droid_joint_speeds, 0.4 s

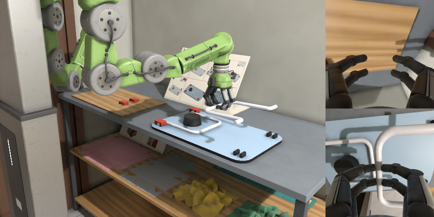R joints 15 -6 89 24 129 135 -152, 525 -313 106, 0 0 -100, -5 -100 0, 7, tips 18 -14 131, 18 10 128, -18 10 128, -18 -13 131. L joints 33 -4 40 94 124 143 2, 469 447 109, 29 18 -94, -4 98 18, 52, tips 19 34 133, 18 -34 133, -18 -34 133, -18 34 133. Torso joints 671. Base. Camera -472 -1026 518, 66 68 -32, 72 -70 0

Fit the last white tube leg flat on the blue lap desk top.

[0.04, -0.03, -0.15, 0.15, 0.02, -0.03, -0.12, 1.00, 0.000, 0.000, 0.000, 0.000, 0.001, 0.003, 0.000, 0.001, 0.003, 0.000, 0.000, 0.000, 0.00, -0.05, 0.09, -0.06, 0.03, -0.04, 0.03, 0.58, 0.000, 0.000, 0.000, 0.000, 0.000, 0.000, 0.000, 0.000, 0.000, 0.000, 0.000, 0.000, 0.000, 0.000, 0.000, 0.000]
